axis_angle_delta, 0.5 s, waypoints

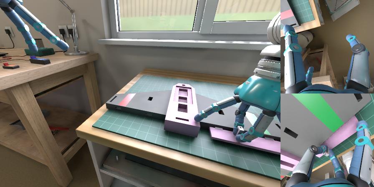R 364 -211 32, -7 15 -99, -94 32 12, 2, tips 0 -7 123, 88 0 114, 0 9 123, -88 0 114. L 401 255 196, 1 1 -100, -97 -23 -1, 122, tips 0 68 123, 93 0 111, 0 -68 123, -96 0 109. Base. Head 2 28. Camera 168 2 231, 89 2 -46, 3 -100 0

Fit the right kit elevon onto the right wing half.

right rotation: 0.28 0.58 0.76 0.2; gripper: 1.3; thumb: 0.0 -0.6 0.0; index: 0.3 0.0 -0.2; middle: 0.0 0.5 0.0; ring: -0.3 0.0 -0.2
left gripper: 12.1; thumb: 0.0 -0.1 0.0; index: 0.3 0.0 -0.3; middle: 0.0 0.1 0.0; ring: 0.0 0.0 0.0
base: 0.0 0.0 0.1
